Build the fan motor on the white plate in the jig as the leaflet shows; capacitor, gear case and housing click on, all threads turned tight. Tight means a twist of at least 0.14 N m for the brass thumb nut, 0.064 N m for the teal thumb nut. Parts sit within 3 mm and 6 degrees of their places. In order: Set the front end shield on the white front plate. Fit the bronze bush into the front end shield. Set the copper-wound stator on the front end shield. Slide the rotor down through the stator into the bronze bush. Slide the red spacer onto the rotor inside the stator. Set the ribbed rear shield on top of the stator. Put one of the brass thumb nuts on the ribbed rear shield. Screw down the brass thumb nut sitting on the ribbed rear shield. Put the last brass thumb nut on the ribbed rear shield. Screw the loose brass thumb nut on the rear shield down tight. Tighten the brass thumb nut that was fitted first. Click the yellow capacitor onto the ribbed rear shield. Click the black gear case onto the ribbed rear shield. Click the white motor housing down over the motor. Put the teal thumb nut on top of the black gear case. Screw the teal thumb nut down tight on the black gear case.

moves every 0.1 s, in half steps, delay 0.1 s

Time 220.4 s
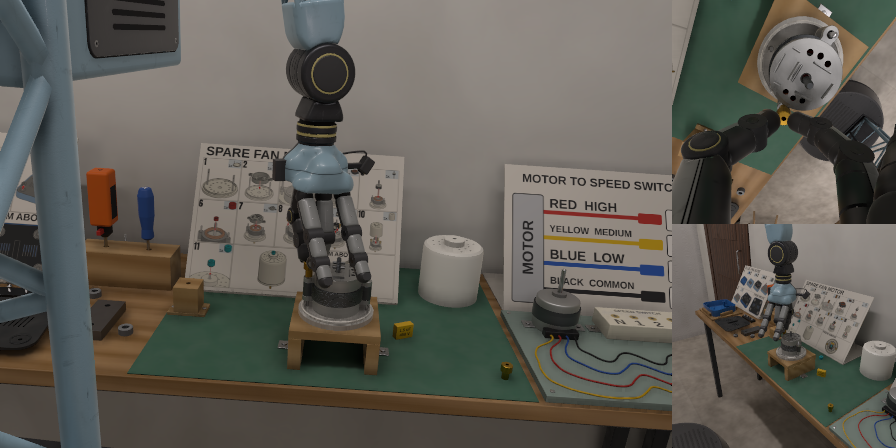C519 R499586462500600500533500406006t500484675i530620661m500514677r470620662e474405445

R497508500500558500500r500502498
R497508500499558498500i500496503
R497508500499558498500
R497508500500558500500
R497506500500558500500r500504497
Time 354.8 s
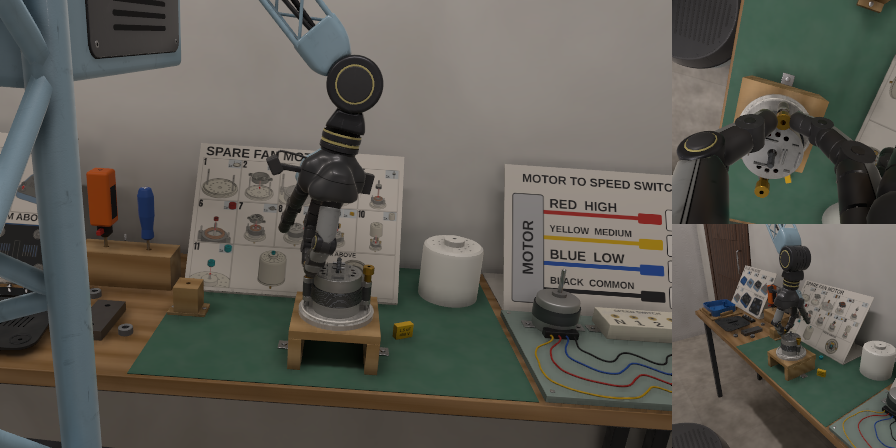C519 R499588462482598497480499598011t500481675i530617663m500515677r470615665e433435462

R502498499500520500500i500492505r500492505e496504501
R502498499500530500500i500492505r500494504
R500498500500532500500i500492505m500459475
R500498500500526500500i500492505r500496502
Ri500492505
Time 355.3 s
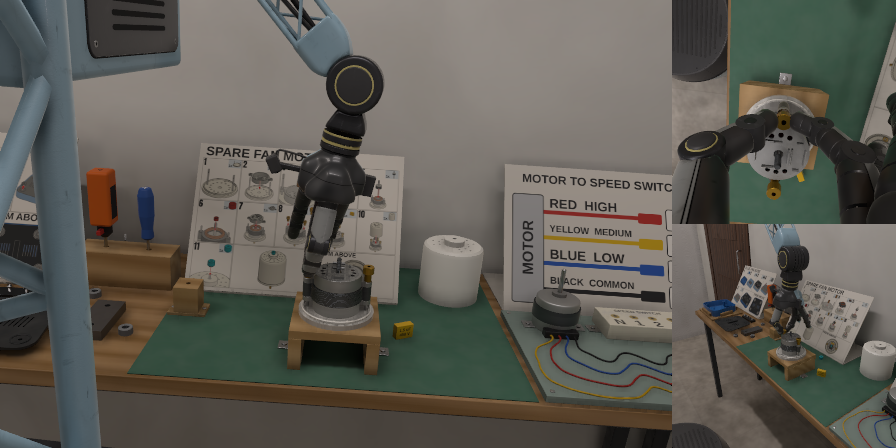C519 R499588462481598501501499600010t500482675i530605671m500515677r470606671e433435462

hold
Ri500496502r500496502
hold
Ri500499500r500496502
hold
Ri500499500r500497501
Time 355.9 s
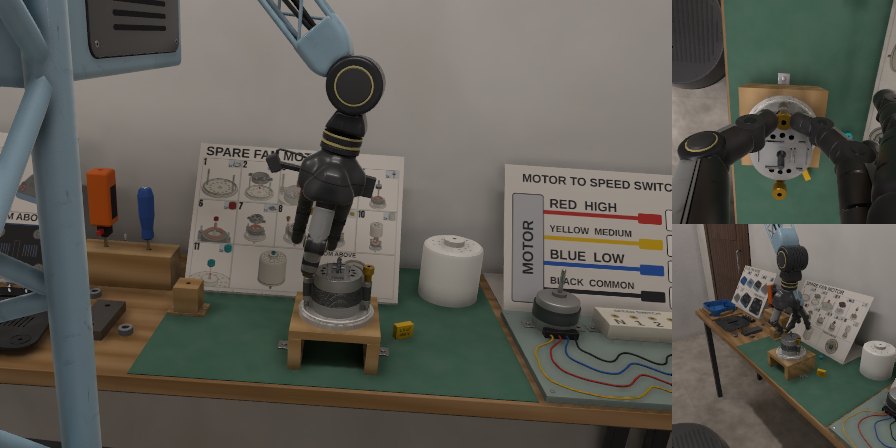C519 R499588462481598501504499600010t500482675i530596676m500515677r470597675e434435462

Ri500498501r500497501
hold
R500498500500504500500r500498501
R499498498500518500500
R500498497499530498500
R500498497499522498500
hold
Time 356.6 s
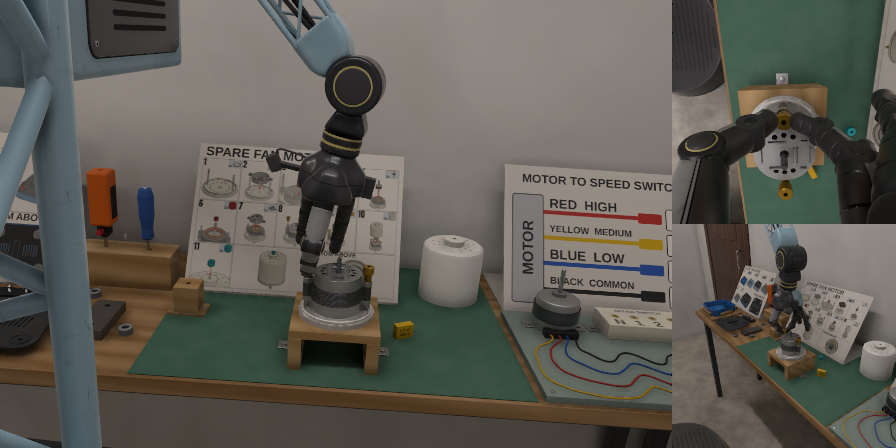C519 R499588462482598503516500599010t500482675i530595676m500516677r470595676e434435462

R500498500500502500500
hold
hold
hold
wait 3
R499498498500518500500
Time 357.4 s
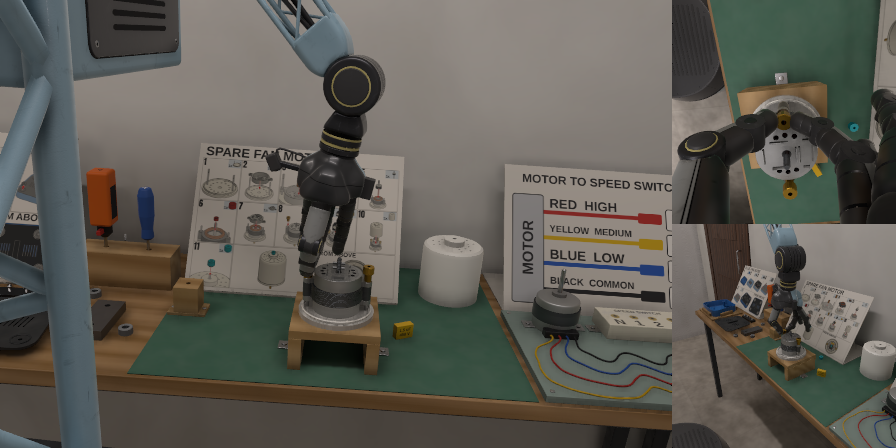C519 R499588462482598504517499598010t500482675i530595676m500515677r470595676e434434462

R499498498500530500500
R499498498500524500500
hold
hold
hold
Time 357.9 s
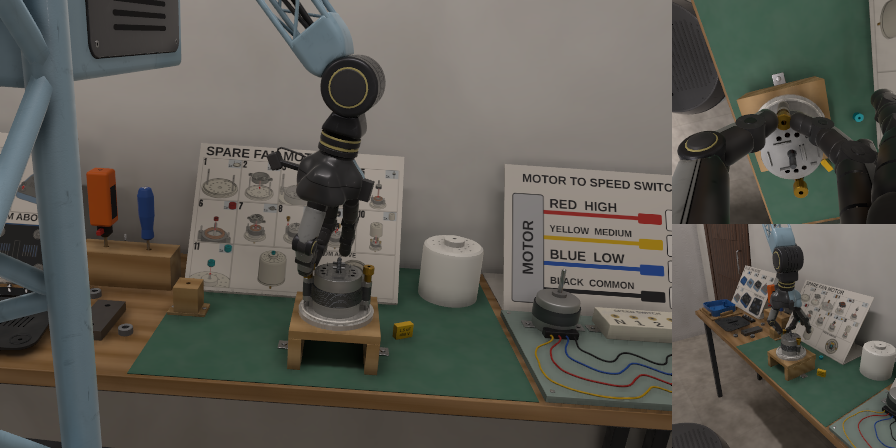C519 R499588462483598507531499595010t500482675i530595676m500516677r470595676e435433461

hold
R502498499498518501500
R502498499498530501500
R500498497500524500500
hold
R500498500
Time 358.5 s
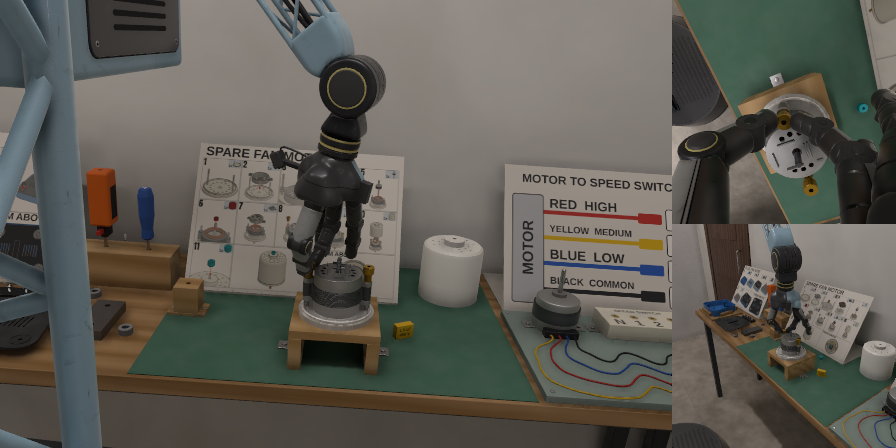C519 R499588462483598509544499590010t500482675i530595676m500516677r470595676e436433461

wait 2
Rt500514494m500477490
Rt500499500m500499500
Rm500501500
hold
Rt500500499m500500499
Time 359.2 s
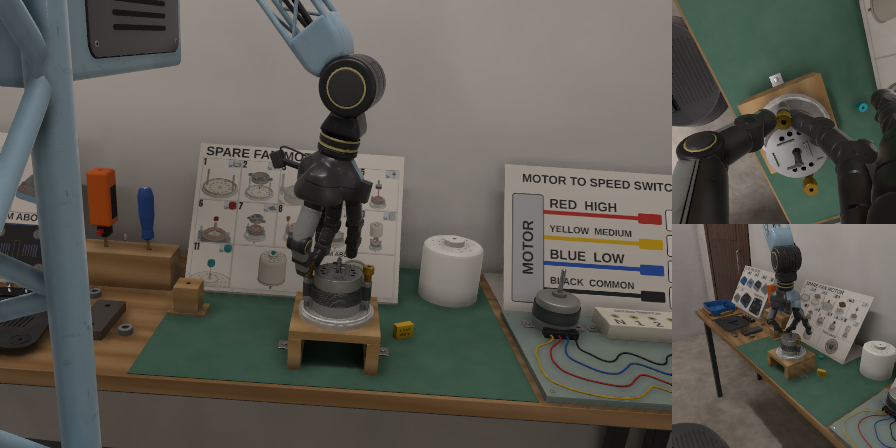C519 R499588462483598509544500590015t500479675i530595676m500518678r470595676e435432461

Rt500499500
Rt500496500m500503500
Rm500503500
hold
Rt500499500i500513493m500502500r500514493
Ri500517491m500502500r500517491
Rt500499500i500518489r500521487
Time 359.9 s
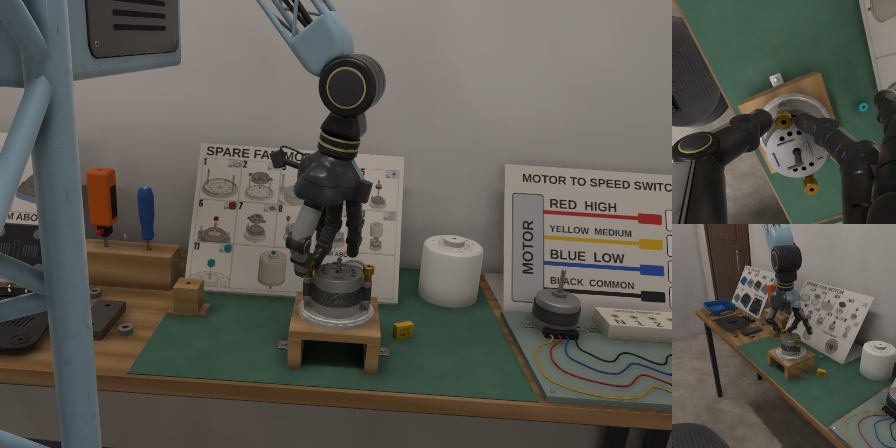C519 R499588462483598509545500590023t500476675i530605671m500522678r470606671e435432461

R500498500500492500500i500514490r500517488
R500498500500478500500i500510492r500511492
R500500500500468500500i500510492r500507494
R500500500500466500500
R500500500500464500500r500503497e490512503
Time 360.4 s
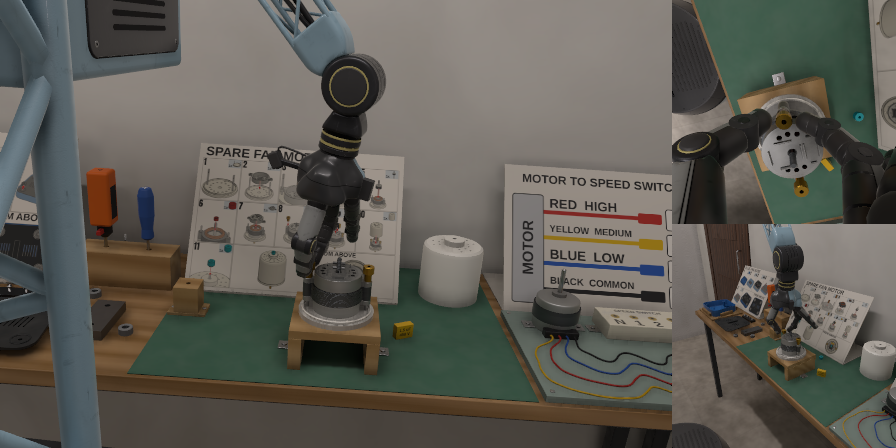C519 R499588462482598505526499597024t500475675i530624658m500523678r470623659e435433461

R500500503500464500500i500501499
R500500503498464501500
R501500502498466501500
R500500500500466500500i500502498
R498500501500464500500
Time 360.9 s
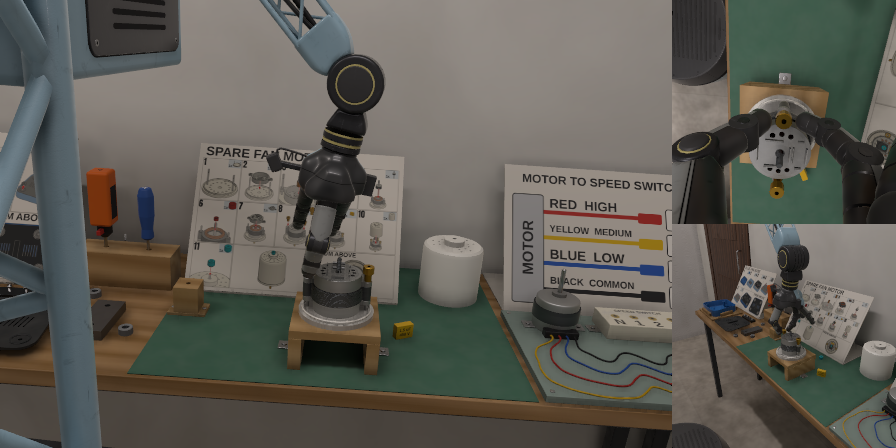C519 R499588462481598499493500600024t500475675i530623659m500523678r470624657e433435462

R498498501500472500500
hold
R502500499500498500500
hold
hold
hold
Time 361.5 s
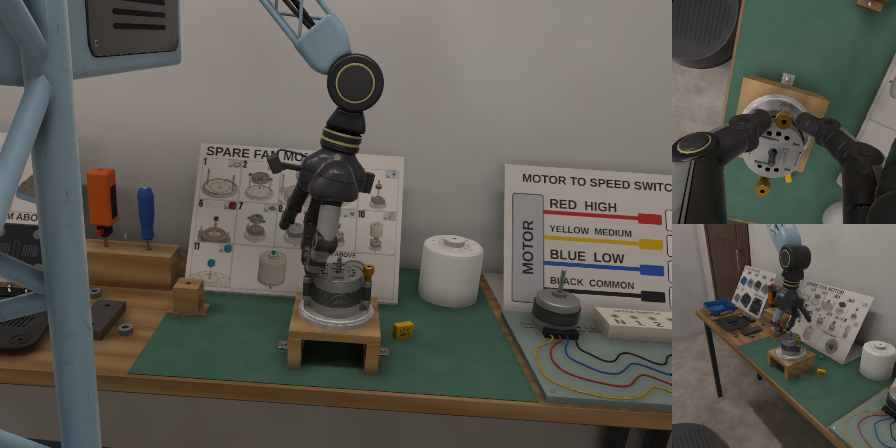C519 R499588462482598497481500598024t500475675i530623659m500523678r470625657e433436462

hold
Ri500502498m500499500
Rt500504500m500496500
hold
Rm500496500
Rt500504500m500495500
hold
Rt500504501m500501500
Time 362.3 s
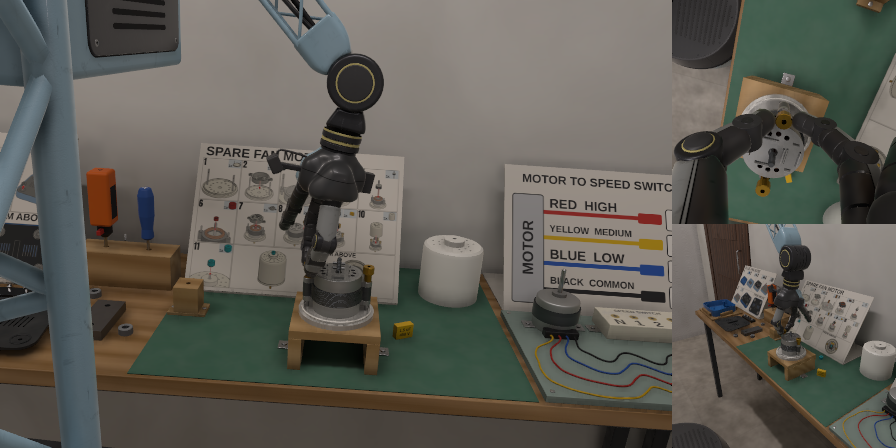C519 R499588462482598497481500598015t500480676i530622659m500518678r470625657e433436462

Rt500509497i500501499m500485494r500497503
Rt500519491i500497502m500468484r500493506
Rt500527485i500494505m500457474r500493506
Rt500526486i500492506r500492506
Rt500527486i500494504m500458475r500492506
R500498500500502500500i500496503r500492506
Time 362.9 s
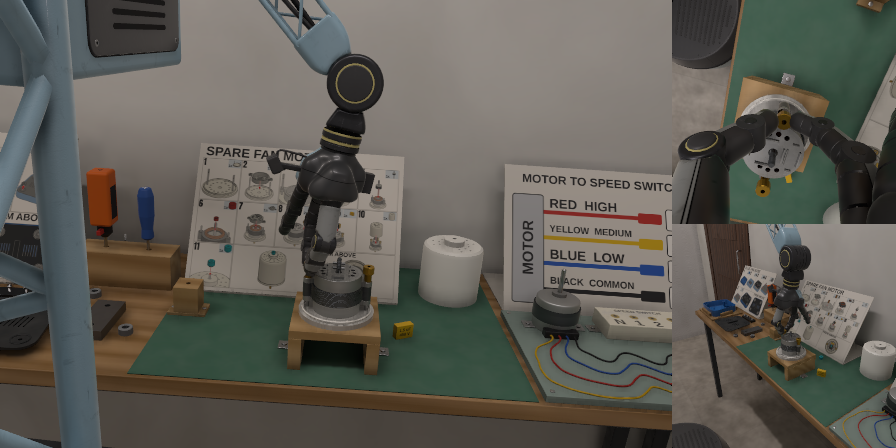C519 R499588462482598497481500598010t500482675i530612668m500516677r470616664e433436462

R500498500500512500500i500499500r500492505
R500498500500526500500i500501499r500492505
R500498500500532500500r500492505
R500500500500532500500i500495503r500492505
R500500500500520500500
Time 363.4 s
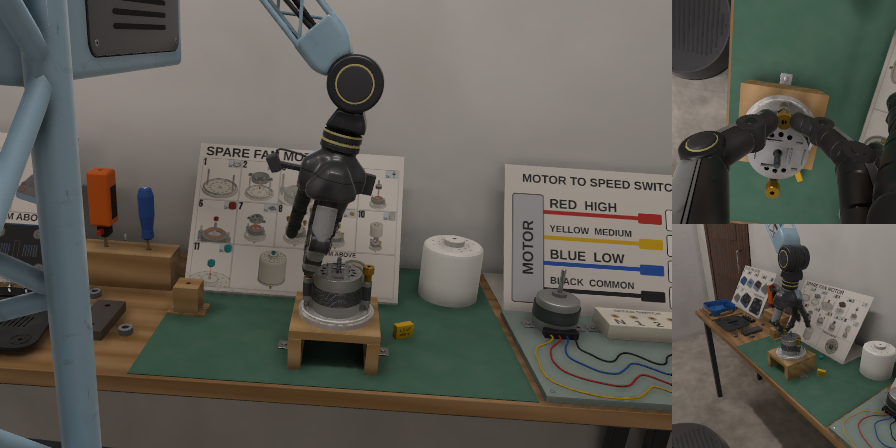C519 R499588462481598500499500600010t500482675i530608670m500516677r470604672e434435462

hold
hold
hold
hold
R500500500500518500500
R499500498500530500500
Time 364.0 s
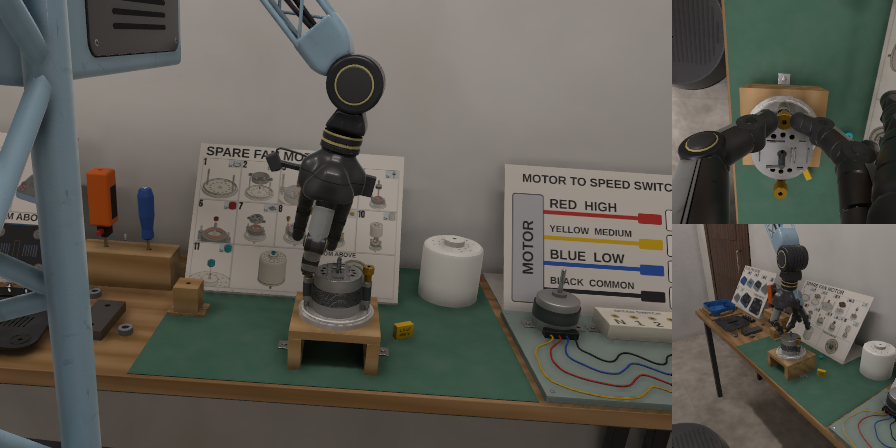C519 R499588462481598501505500600011t500482675i530603673m500516677r470599675e434434462

R499498498500524500500i500498501
hold
R506500498
hold
hold
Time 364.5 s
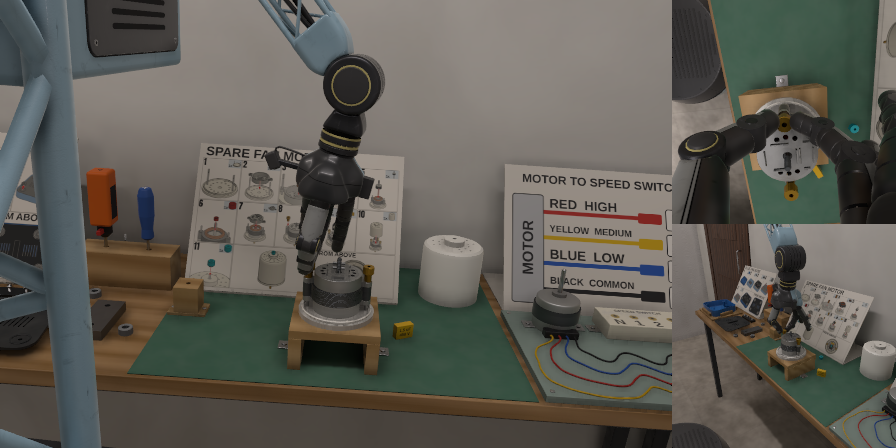C519 R498588462481598504518500598009t500483674i530601674m500516677r470599675e435434462

R500500500500500500500
hold
hold
hold
R500500500
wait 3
Rt500518492i500499500m500468484
Rt500505498m500490496
Rt500499500i500501500m500500501
Rm500501500
hold
Rt500499500i500499500m500500499
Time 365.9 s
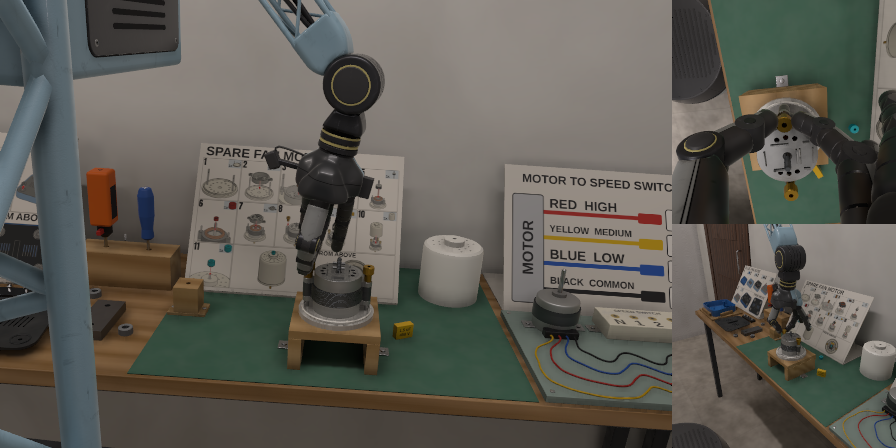C519 R498588462481598504518500598014t500481674i530602674m500518678r470599675e434433462

Rt500497500m500502499
Rt500496499m500503499
hold
Rt500498500i500508495m500503500r500508495
Rt500498502i500516490m500502501r500514491
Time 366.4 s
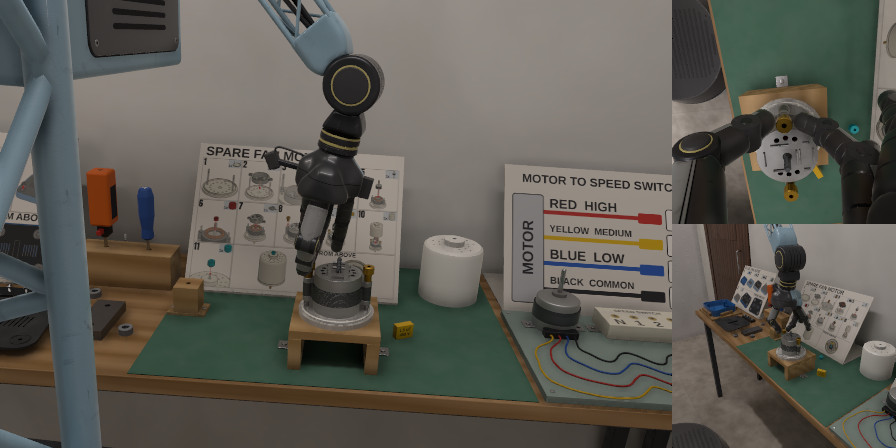C519 R498588462481598504518500598020t500478674i530601674m500521677r470600675e434434462

Rt500498502i500516489r500515490
R502500499500496500500i500513490r500515489
R504500499500486500500i500509492r500512491
R507500500502474499500t500499500i500507494r500509493
R506500501500468500500r500505496
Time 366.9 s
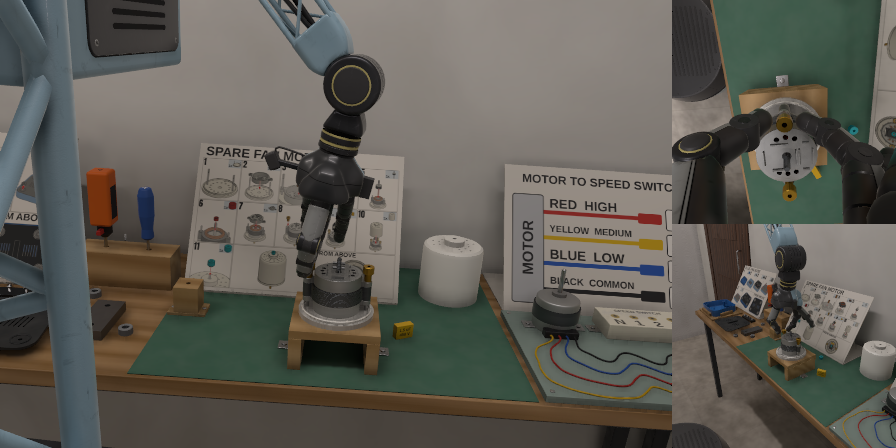C519 R498588462481598503511500599024t500475676i530621660m500523678r470621660e435434462

R503500500500466500500r500502498
R500500500500466500500i500501499
R500500500500470500500
R500500500499482498500r500503497
hold
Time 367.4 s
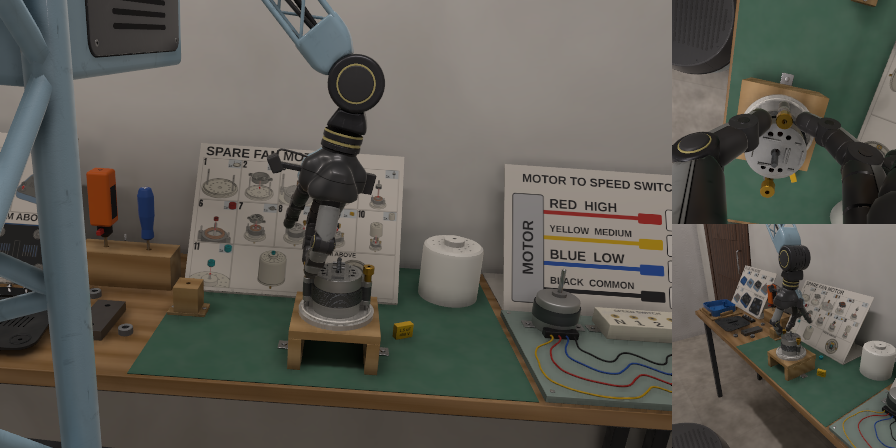C519 R499588462481598497482499598025t500475676i530624657m500523678r470622660e433435462

R500500500500500500500
hold
hold
hold
hold
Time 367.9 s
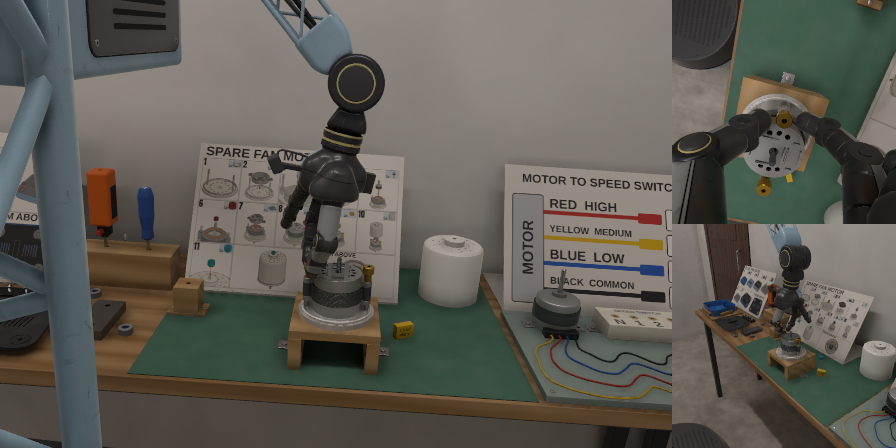C519 R499588462482598497482499598025t500475676i530624657m500523678r470622659e434435462

hold
R500502500
hold
hold
hold
R499500498
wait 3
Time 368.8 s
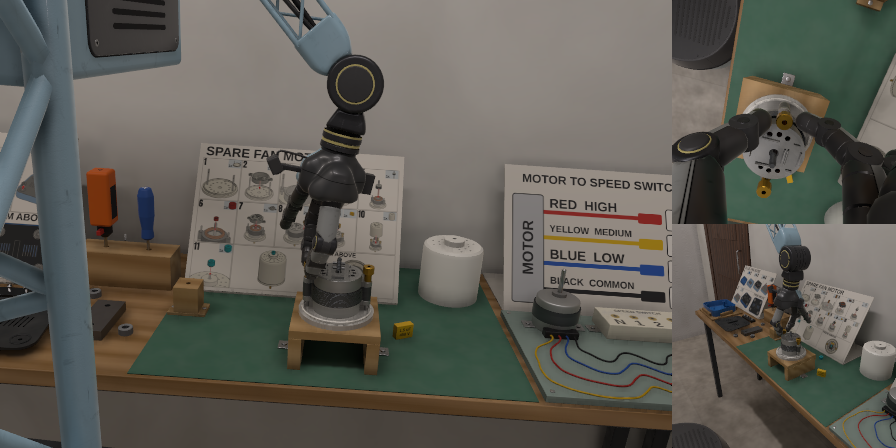C519 R499588462482598497482500598025t500475676i530624657m500523678r470622659e433435462

hold
Rt500503500m500496500r500502498
Rt500504500m500495500
Rt500504500m500495500
Rt500504500m500495500r500503497
Rt500504500m500499500
Rt500504500
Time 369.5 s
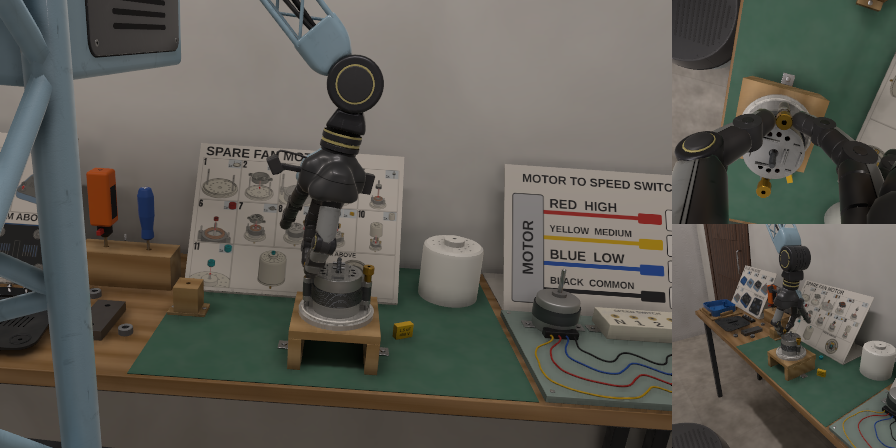C519 R499588462482598497482500598015t500480676i530624657m500519679r470621660e433435462

Rt500499500m500497499
Rt500510496i500497503m500480492r500502498
R498500501t500520490i500494505m500465482r500498501
Rt500528486i500493506m500456474r500495504
Ri500492506r500493505
Ri500492506r500495504
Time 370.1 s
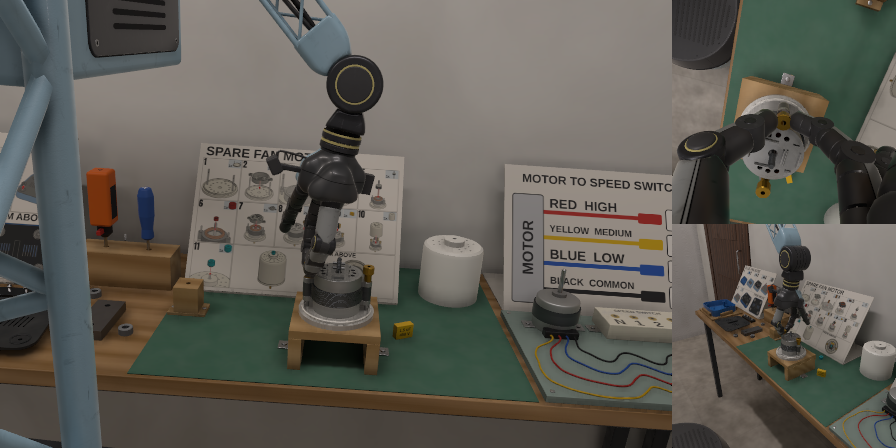C519 R499588462482598497482499598010t500482675i530617663m500515677r470612667e433435462

R500498497500506500500i500492506r500497502
R500498497500520500500i500492505
R500498497500530500500i500492505r500500499
R500498497500534500500i500492505r500501499
R500498500500526500500i500492505
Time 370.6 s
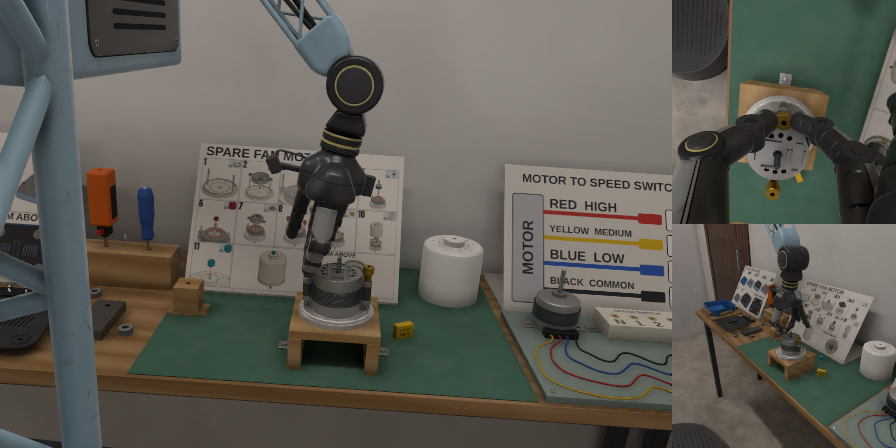C519 R499588462481598501500499600010t500482675i530605671m500516678r470604673e435434462

R500498500500514500500i500492504
hold
Ri500496502
Ri500497501
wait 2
R502498499499516498500e497502500
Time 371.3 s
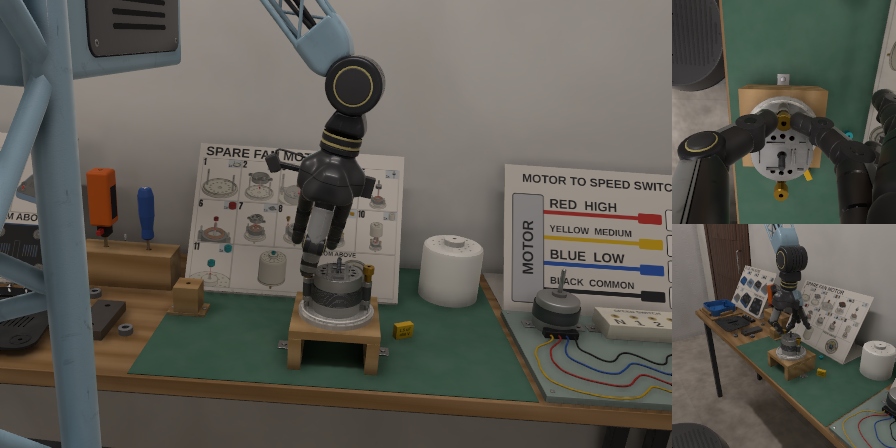C519 R499588462481598502505499600011t500482675i530595676m500516678r470603673e435434462

R502498499499530498500
R502498499500524500500
R503498498500510500500
hold
hold
